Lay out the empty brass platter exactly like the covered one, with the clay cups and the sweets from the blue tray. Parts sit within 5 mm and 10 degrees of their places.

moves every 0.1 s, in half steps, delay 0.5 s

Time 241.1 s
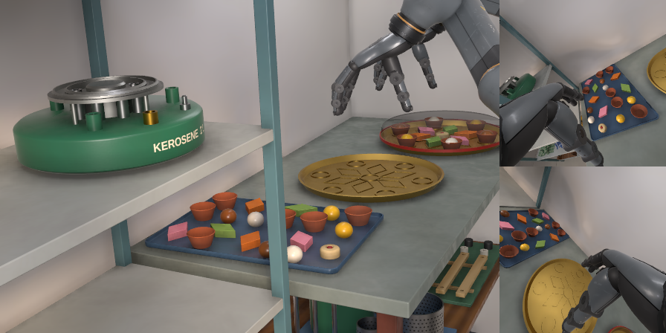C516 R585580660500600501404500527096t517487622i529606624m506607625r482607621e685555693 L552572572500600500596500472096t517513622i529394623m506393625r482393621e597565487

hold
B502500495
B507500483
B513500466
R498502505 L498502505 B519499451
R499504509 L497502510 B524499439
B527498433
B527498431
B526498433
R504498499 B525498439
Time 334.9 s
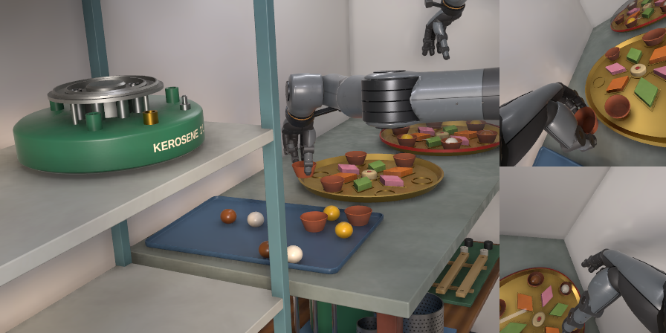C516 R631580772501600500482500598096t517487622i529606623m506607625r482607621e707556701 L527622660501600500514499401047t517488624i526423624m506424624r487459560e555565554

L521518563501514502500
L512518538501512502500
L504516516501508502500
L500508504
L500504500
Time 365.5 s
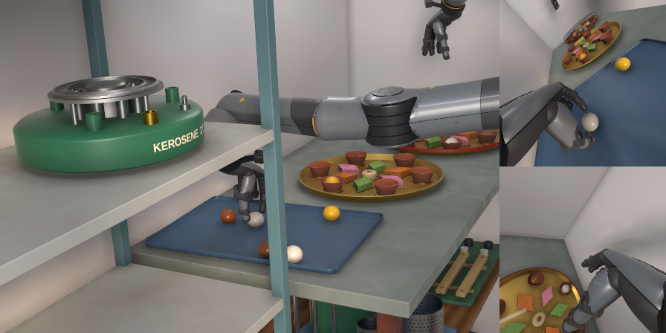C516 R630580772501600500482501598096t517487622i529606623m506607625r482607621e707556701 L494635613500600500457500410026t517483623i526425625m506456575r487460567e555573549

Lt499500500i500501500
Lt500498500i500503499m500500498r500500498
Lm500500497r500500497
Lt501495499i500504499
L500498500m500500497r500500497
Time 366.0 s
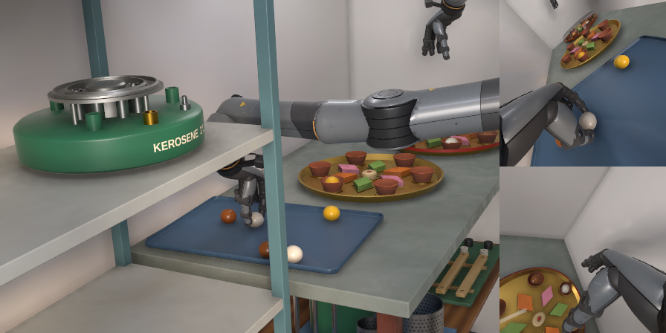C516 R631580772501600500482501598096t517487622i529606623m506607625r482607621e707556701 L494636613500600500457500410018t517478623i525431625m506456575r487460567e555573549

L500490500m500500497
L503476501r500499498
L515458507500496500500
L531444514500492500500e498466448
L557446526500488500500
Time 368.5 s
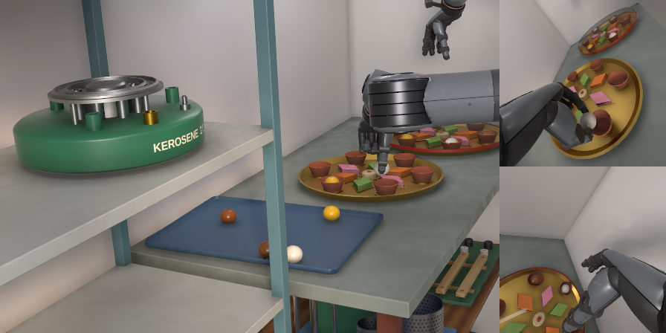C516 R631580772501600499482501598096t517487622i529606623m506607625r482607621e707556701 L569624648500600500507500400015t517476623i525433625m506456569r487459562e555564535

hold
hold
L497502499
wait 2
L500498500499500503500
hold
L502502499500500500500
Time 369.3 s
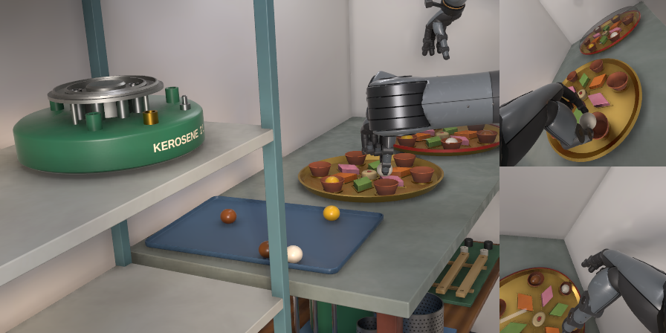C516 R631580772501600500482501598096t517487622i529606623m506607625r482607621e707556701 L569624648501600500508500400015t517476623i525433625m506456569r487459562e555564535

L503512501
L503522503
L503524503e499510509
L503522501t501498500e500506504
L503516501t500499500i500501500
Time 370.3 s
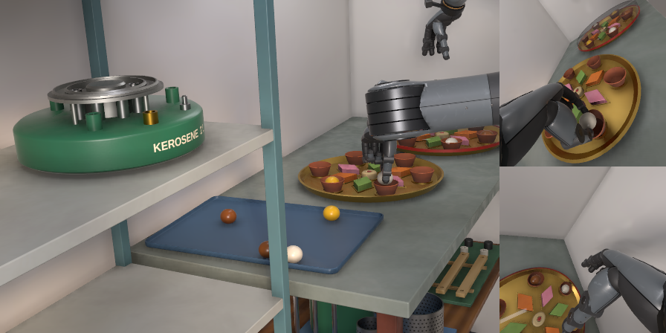C516 R631580772501600500482501598096t517487622i529606623m506607625r482607621e707556701 L570630649500600500508500400016t517477623i525433625m506456569r487459562e555567536

L500480500i500496500m500500503r500501503
L502478499m500500504r500501504
L502480499m500500504
L500486500t500501500r500500502
L500490500
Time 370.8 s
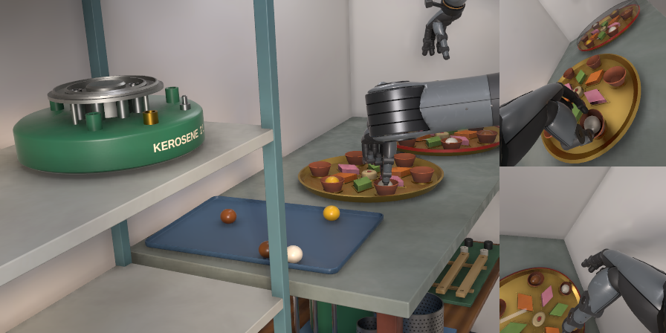C516 R631580772501600500482501598096t517487622i529606623m506607625r482607621e707556701 L569629649500600500508500400020t517479623i526429625m506456570r487459562e555567536

L500494500r500500501
hold
hold
hold
L488496496t500503500i500497500
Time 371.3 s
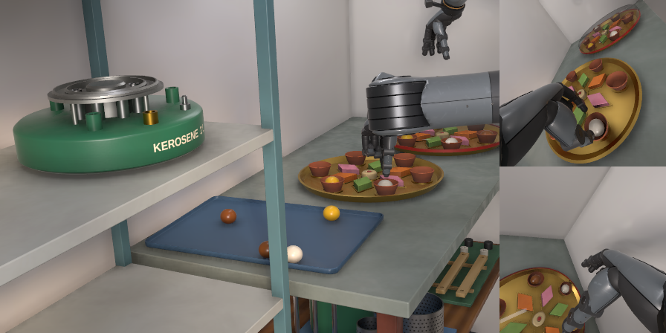C516 R631580772501600500482501598096t517487622i529606623m506607625r482607621e707556701 L570625649500600500508500400022t517480623i526427625m506456575r487460566e555564536

L471492491
L449492483500498500500
L427496476
L407498468500496500500
L398498465500494500500e507482472
L395500464500494500500e506482481
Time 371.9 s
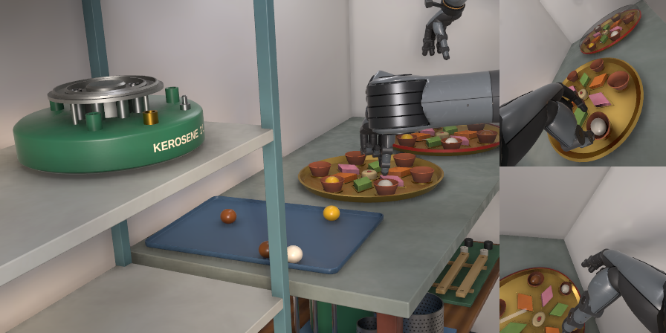C516 R631580772501600499482501598096t517487622i529606623m506607625r482607621e707556701 L567624648500600500508500400025t517482623i526425625m506456575r487460567e555563535

L394498467500494500500
L394498467500494500500
L393500465500494500500
L393500465498494501500
L395500464499494503500
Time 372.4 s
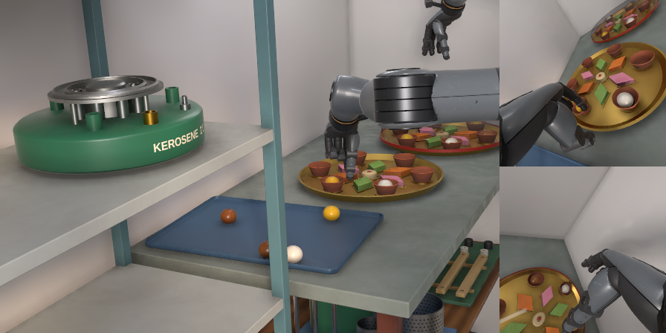C516 R631580772501600500482501598096t517487622i529606623m506607625r482607621e707556701 L542623640500600500512500401027t517483623i526424625m506456575r487460567e557559528

L396500466501494502500
L393500465500494500500
L396502466500494500500
L396506466499494503500e492516548
L408510470499494503500e494514553
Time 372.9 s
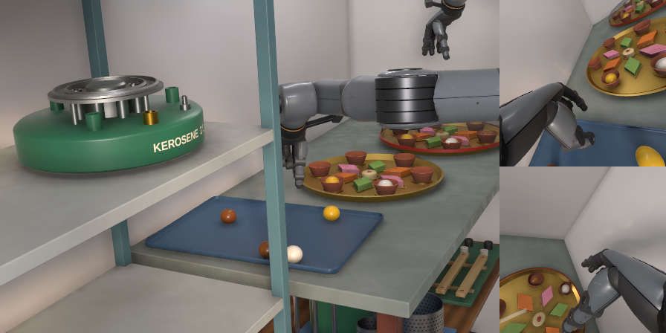C516 R631580772501600500482501598096t517487622i529606623m506607625r482607621e707556701 L513623630500600500517500402027t517483623i526424625m506456575r487460567e556561528

L427514476500494500500e498514552
L456516484500494500500
L478516491
hold
hold
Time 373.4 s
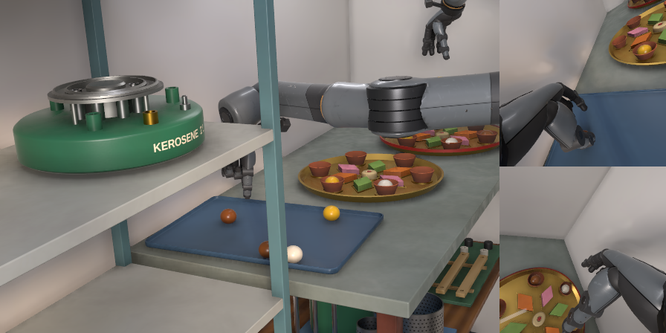C516 R630580772501600500482500598096t517487622i529606623m506607625r482607621e707556701 L483625621501600500523500403027t517483623i526424625m506456575r487460567e554566539

L500500500
hold
hold
hold
hold
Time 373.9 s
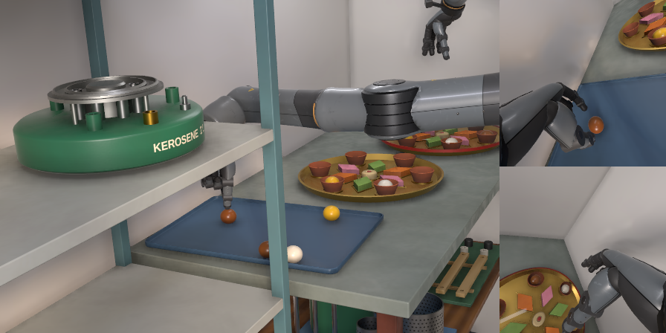C516 R631580772501600500482501598096t517487622i529606623m506607625r482607621e707556701 L479627619500600500525500403027t517483623i526424625m506456575r487460567e554568545

hold
L500498500
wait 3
L502514499
L504528499
L502536499
L500532500t500497500i500502500
L500524500t500495500i499505500
L500510500
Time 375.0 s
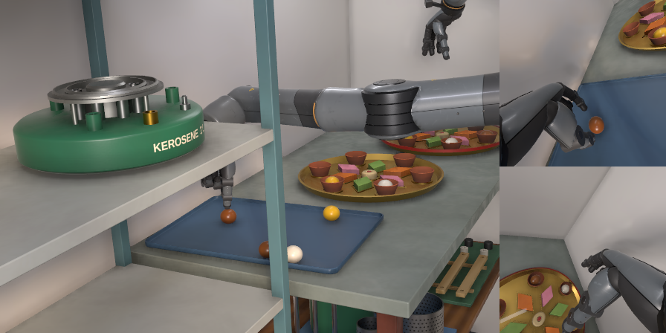C516 R631580772501600500482501598096t517487622i529606623m506607625r482607621e707556701 L479628619500600500525500403027t517483623i526424625m506456575r487460567e554568545

L500502500t500496500i499505500
Lt500497500i499505500
hold
Lt500497500i499505500
Lt501500500i500502499
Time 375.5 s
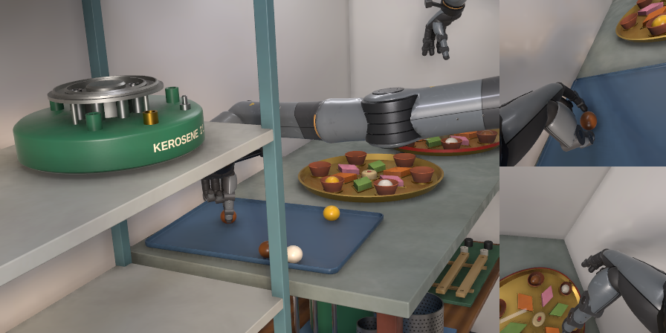C516 R631580772501600500482501598096t517487622i529606623m506607625r482607621e707556701 L479635619500600500525500403021t517480623i526428625m506456575r487460567e555572546

Lt501497500i500503499m500500498r500500498
Lm500500497r500500497
Lt500495500i500503500
Lm500500497r500500497
L502490499i500504499m500500497
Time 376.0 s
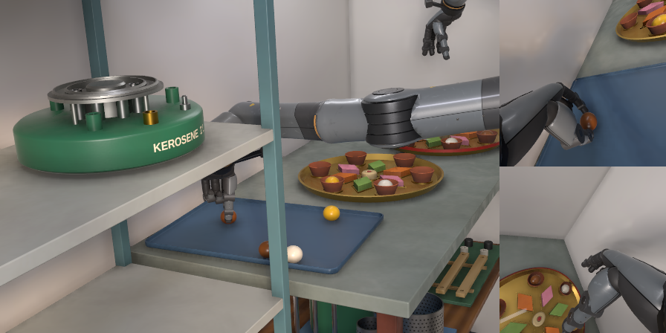C516 R631580772501600500482501598096t517487622i529606623m506607625r482607621e707556701 L479635619500600500525500403017t517478623i525432625m506456575r487460567e555572546

L503478503r500499498
L509458514500498500500t501496499i500505499
L520444527500494500500
L538446546500492500500
L554458565500492500500e499468492
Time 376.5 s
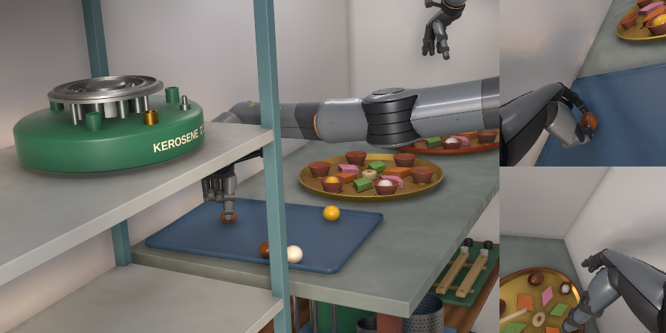C516 R631580772501600500482501598096t517487622i529606623m506607625r482607621e707556701 L479635619500600500525500403016t516476624i525432625m506456570r487460563e555571546

L563476577500490500500e498472507
L564488581500490500500
L565498583500490500500
L565498585503490501500
L567502582502490499500
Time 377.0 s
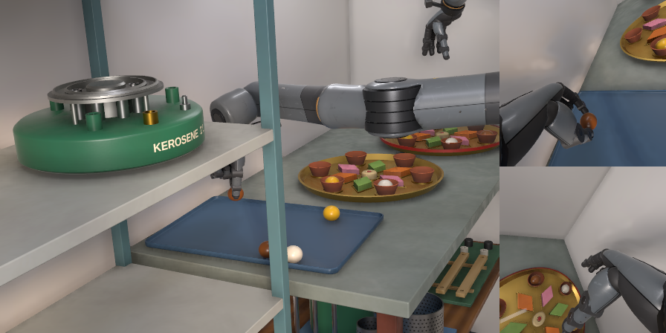C516 R631580772501600500482501598096t517487622i529606623m506607625r482607621e707556701 L487623629500600500530500405015t517476623i525433625m506456569r487459562e554565543

L565498583500490500500e504494545
L565498583500490500500e506490551
L567498582500490500500
L566500580500490500500
L564502581502490499500
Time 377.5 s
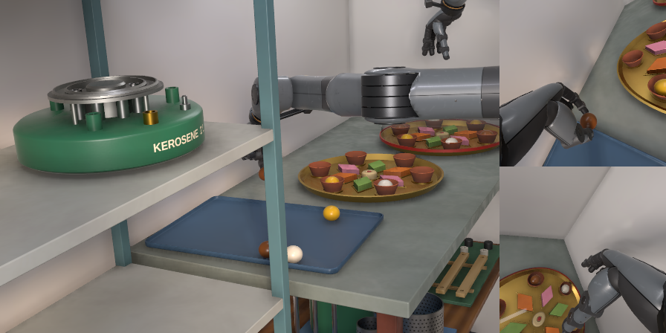C516 R631580772501600500482501598096t517487622i529606623m506607625r482607621e706556701 L506621654500600500540500408014t517476623i525434625m506456569r487459562e554562550

L564502581502490499500
L563502579500490500500
L555504569501490502500e524502564
L547508557501490502500e525500555
L530510536500492500500
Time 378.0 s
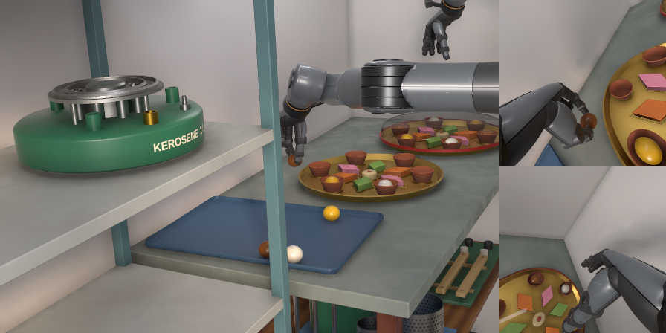C516 R631580772501600500482501598096t517487622i529606623m506607625r482607621e707556701 L524621676501600500549500413014t517476623i525434625m506456569r487459562e557562565

L515510518500494500500
L505504507
hold
hold
hold
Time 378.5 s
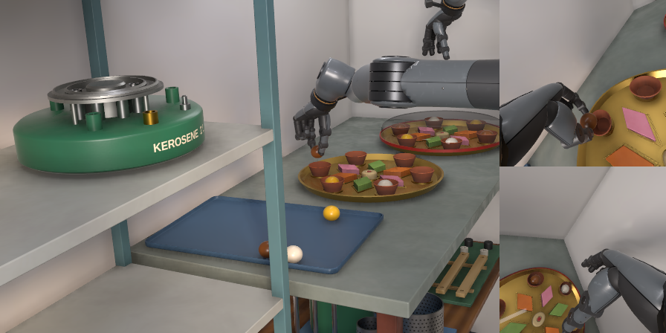C516 R631580772501600499482501598096t517487622i529606623m506607625r482607621e707556701 L536623691500600499556499417014t517476623i525434625m506456569r487459562e563564581

hold
L496512501
L494524502
L496528501
L498524501t500497500i500502500
L500516500t500499500i500501500
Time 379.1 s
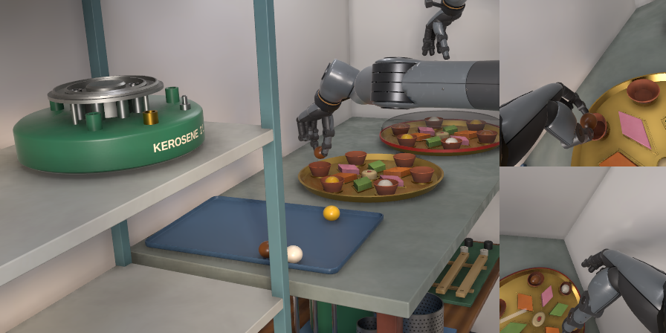C516 R631580772501600500482501598096t517487622i529606623m506607625r482607621e707556701 L537624692500600500557500418014t517476623i525434625m506456569r487459562e564564582

L500506500t500501500i500499500
Lt500502500i500499500
Lt500502500i500498500
L500494500t500503500i500497500
L500486500t500504500i500495500m500500501r500500501
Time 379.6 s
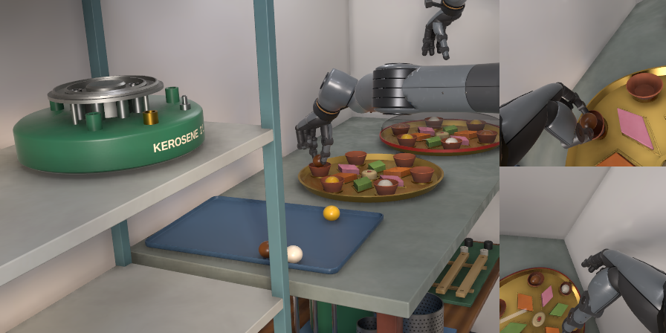C516 R631580772501600500482501598096t517487622i529606623m506607625r482607621e707556701 L536630692500600500557500418015t516476624i525433625m506456569r487459562e565568583

L500480500t500503500i500495500m500500503r500501503
L502478499m500500504r500501504
L502482499m500500504
L499486498r500500502
L499490498m500500502
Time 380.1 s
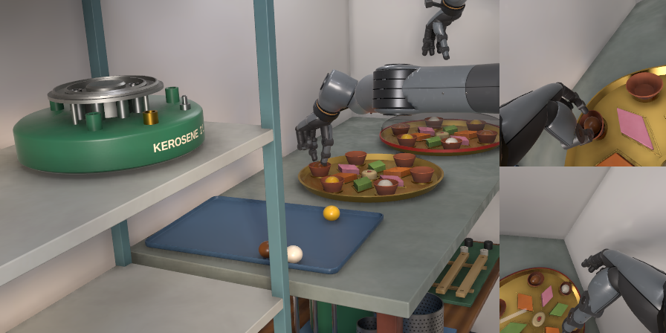C516 R631580772501600500482501598096t517487622i529606623m506607625r482607621e707556701 L536629693500600500557500418020t516479623i526430625m506456569r487459562e565567583

L500492500r500500501
hold
hold
hold
L498498488t500503500i500497500
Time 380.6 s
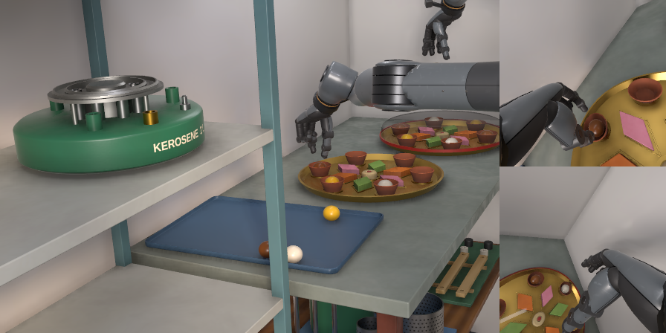C516 R631580772501600500482501598096t517487622i529606623m506607625r482607621e707556701 L536625692500600500557500418023t516481623i526426625m506456574r487460566e564565583

L495494470500498500500
L488492445500494500500e471484445
L484494423500490500500t501501500e466484425
L482498404500482500500e468486414
L482500394499476498500e473486403
L481500390499476498500e480486401
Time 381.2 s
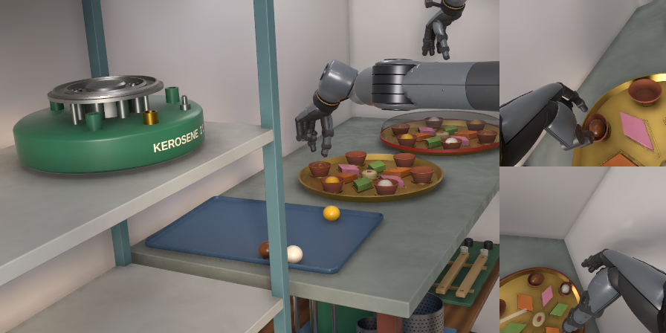C516 R631580772501600499482501598096t517487622i529606623m506607625r482607621e707556701 L535623690500600500557500418026t516483623i526424625m506456575r487460566e563564580

L481500390500476500500e488484404
L479500391498474501500
L479500391497474499500
L480502388499476498500
L480500388499476498500
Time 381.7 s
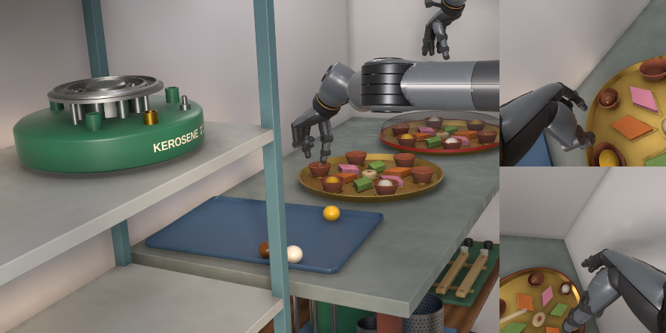C516 R631580772501600499482501598096t517487622i529606623m506607625r482607621e706556701 L531623667500600500569500427027t517483623i526424625m506456575r487460566e555560556

L478500389497474499500
L478500389498474501500e525478423
L481500390500476500500e531476422
L481500390499476498500e536476425
L479500391499474498500
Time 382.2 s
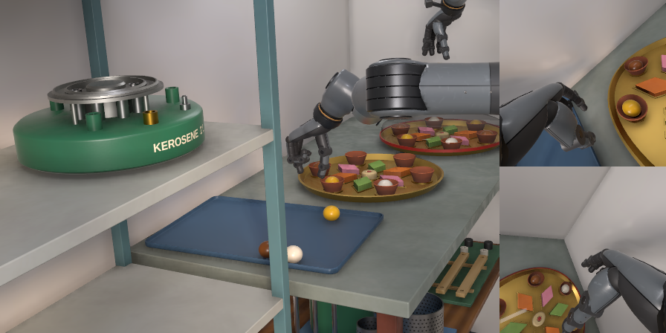C516 R631580772501600499482501598096t517487622i529606623m506607625r482607621e707556701 L526623637500600501584501445027t517483623i526424625m506456575r487460566e556557531

L479500391498474501500
L479500391498476501500
L481502390499476498500
L481502390499476498500
L480504392498474501500
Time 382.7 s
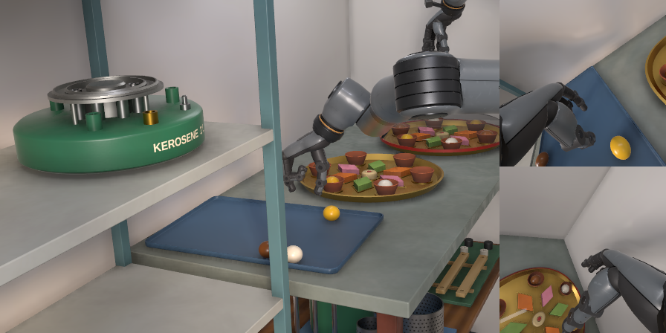C516 R631580772501600499482501598096t517487622i529606623m506607625r482607621e707556701 L520623604500600501595500469027t517483623i526424625m506456575r487460566e565551509

L483512408500474500500
L486516426500476500500
L491518452498480501500
L496518478498486501500
L497510492
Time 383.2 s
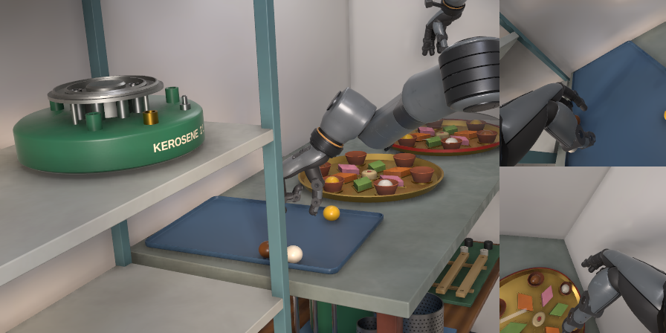C516 R631580772501600499482501598096t517487622i529606623m506607625r482607621e707556701 L515623577500600500599500490027t517483623i526424625m506456575r487460566e579545494

L499502498500498500500
hold
hold
hold
hold
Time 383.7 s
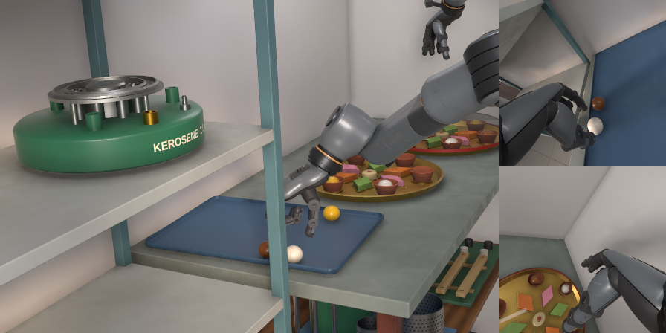C516 R631580772501600500482501598096t517487622i529606623m506607625r482607621e707556701 L512627562500600500600500508027t517483623i526424625m506456575r487460566e582544492

L500516500
L502530499
L501536497
L500534500t500497500i500504500
L500524500t500495500i500506500
L500512500
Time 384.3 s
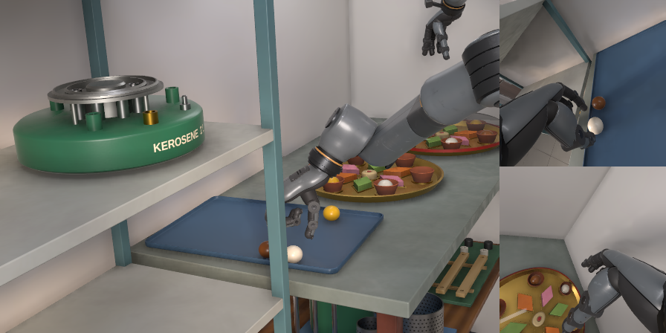C516 R631580772501600500482501598096t517487622i529606623m506607625r482607621e707556701 L512629562500600500600500508027t517483623i526424625m506456575r487460566e582544492

Lt500496500i500506500
Lt500496500i500506500
Li500506500
Lt499500500i500502500
Lt500497499i500504498m500500498r500500499
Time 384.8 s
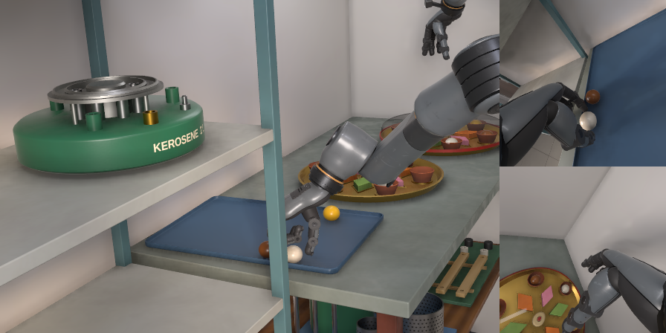C516 R631580772501600500482501598096t517487622i529606623m506607625r482607621e707556701 L512636562500600500600500508021t517480624i526428625m506456575r487460566e579547494

Lm500500497r500500497
Lt501494499i500505499
Lm500500497r500500497
L500498500m500500497r500499498
L501490502r500499498
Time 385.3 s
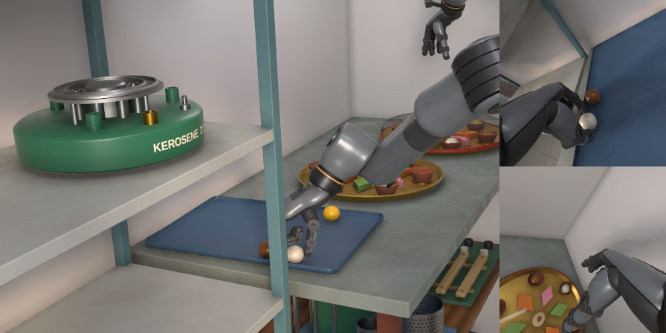C516 R631580772501600500482501598096t517487622i529606623m506607625r482607621e707556701 L512636562500600500600500508017t517478623i525433625m506456574r487460566e579547494

L501476504
L506458517500502500500
L512444534500504500500
L522446560499506498500
L529458585499510498500
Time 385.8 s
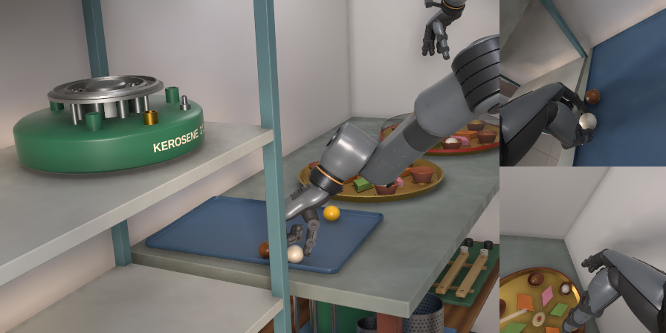C516 R631580772501600500482501598096t517487622i529606623m506607625r482607621e707556701 L512635562500600500600500508016t517477623i525433625m506456570r487459562e579546493

L532476599500510500500
L534490603500510500500e448516555
L534498605500510500500e446518562
L534498605500510500500
L536502602500510500500
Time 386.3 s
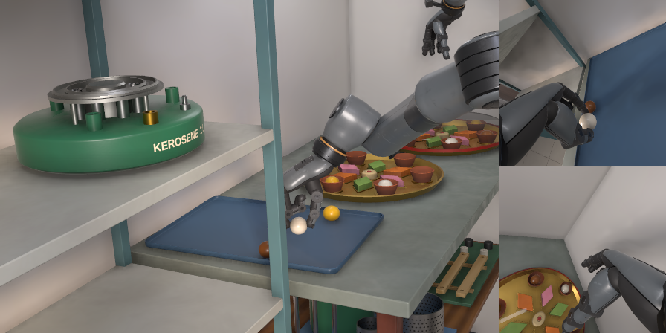C516 R631580772501600500482501598096t517487622i529606623m506607625r482607621e707556701 L518622577500600500600500502015t517477623i525434625m506456569r487459562e577546496

L536500602500510500500
L536500602502510499500
L536498602502510499500e469516584
L536498602501510502500e474516593
L536500604501510502500e480518590
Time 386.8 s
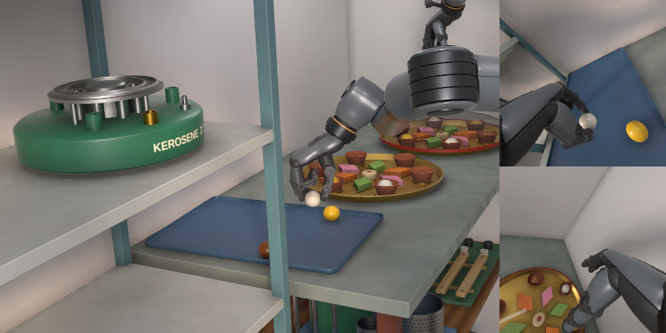C516 R631580772501600500482500598096t517487622i529606623m506607625r482607621e707556701 L526621603500600499600500494015t517477623i525434625m506456569r487459562e563552513

L536502602502510499500e489516591
L536500602502510499500e495512591
L534498603500510500500e502510591
L536498602500510500500e509508593
L536500602501510502500
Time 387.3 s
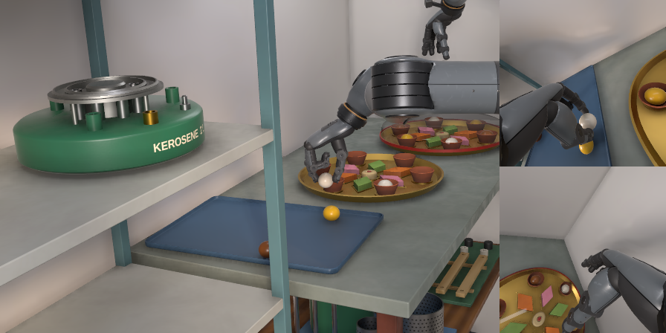C516 R631580772501600500482500598096t517487622i529606623m506607625r482607621e707556701 L537622634500600500599500484015t517477623i525434625m506456569r487459562e555557537

L536498602503510501500
L535500600502510499500
L535500600502510499500e537506589
L536498602503510501500
L536498602501510502500
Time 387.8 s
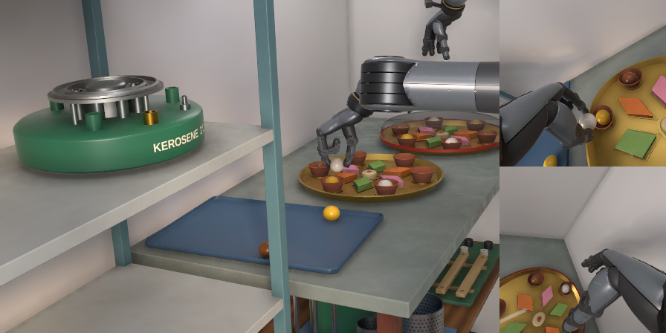C516 R631580772501600500482500598096t517487622i529606623m506607625r482607621e706557701 L545621660500600499597500476015t517477623i525434625m506456569r487459562e556560563

L536500602500510500500
L532502599503510501500
L528504588503510501500e576510574
L523508573503510501500e575510564
L515510546503508501500
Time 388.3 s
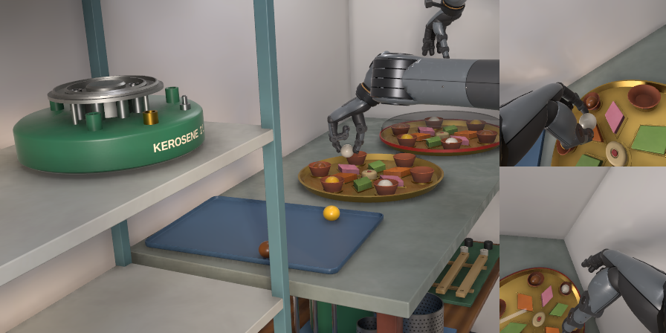C516 R631580772501600500482500598096t517487622i529606623m506607625r482607621e706557701 L556622690500600499594499466015t517477623i525434625m506456569r487459562e568563588

L506512523503506501500
hold
L498502501
hold
hold
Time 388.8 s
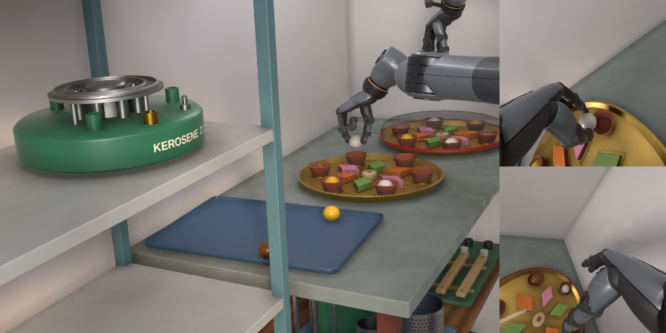C516 R631580772501600500482501598096t517487622i529606623m506607625r482607621e707556701 L563624709500600499591500458015t517477623i525434625m506456569r487459562e587567607

hold
L495510504
L493522509
L496526508
L499524503t501497500
L498516501500500500500t500499500i500501500
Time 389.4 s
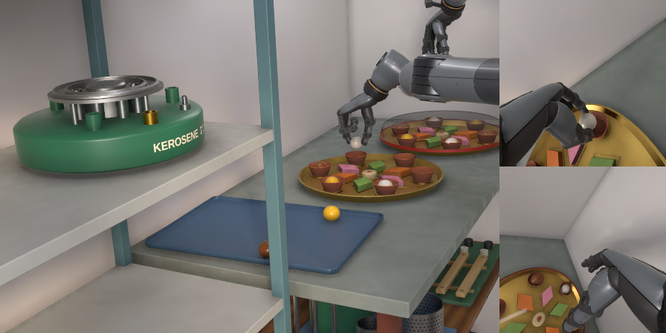C516 R631580772501600500482501598096t517487622i529606623m506607625r482607621e707556701 L562624710500600500590500457015t517477623i525434625m506456569r487459562e588568607

L499506498t500501500i500499500
Lt500501500i500498500
Lt500502500i500498500
L500494500t500503500i500497500
L500488500t500504500i501494500m500500501r500500501
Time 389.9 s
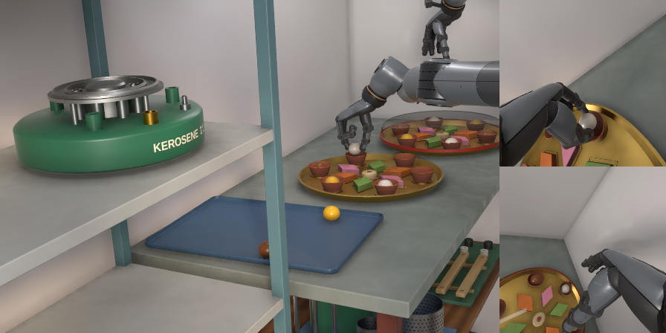C516 R631580772501600499482501598096t517487622i529606623m506607625r482607621e707556701 L561630712500600500590500457015t517477623i525434625m506456569r487459562e593571609

L500482500t500502500m500500503r500501503
L500478500m500500504r500501504
L500480500m500500504
L500486500r500500502
L500490500
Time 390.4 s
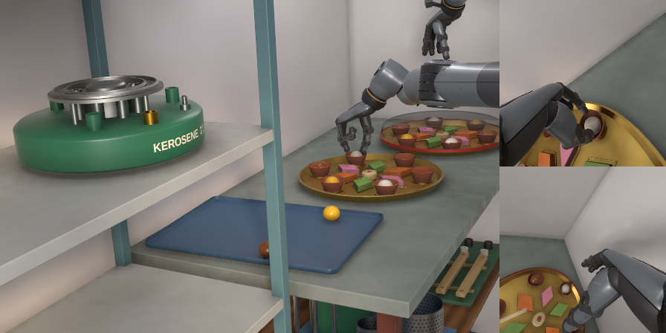C516 R631580772501600500482501598096t517487622i529606623m506607625r482607621e707556701 L561629711500600500590500457019t517479623i526431625m506456569r487459562e592571609

L499494498m500500501r500500501
L499496498
hold
hold
hold
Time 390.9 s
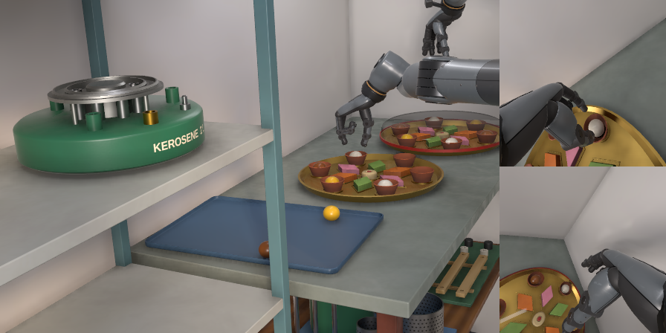C516 R631580772501600500482501598096t517487622i529606623m506607625r482607621e707556701 L561625712500600500590500457023t517481623i526426625m506456574r487460566e591569609

L496496489t500503500i500497500
L488494474
L476494451e431482451
L467496429500498500500e417480437
L460498410e413484419
